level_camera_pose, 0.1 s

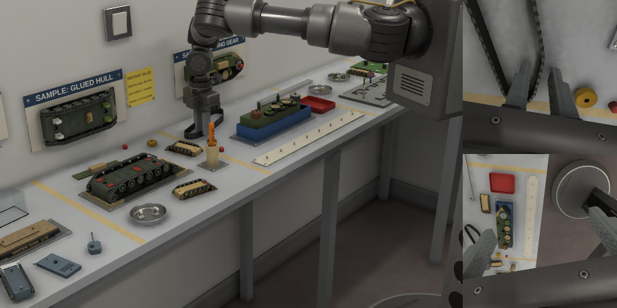R 426 187 1787, 0 100 0, 92 0 -40, 110. L -95 672 1627, 0 100 0, 69 0 -72, 22. Base. Camera 694, -1 42 91, 100 2 0
R607547697500600500592500460110 L476668657500600500569500428022 B500500500

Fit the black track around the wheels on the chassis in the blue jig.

L476668657500600501569500428000
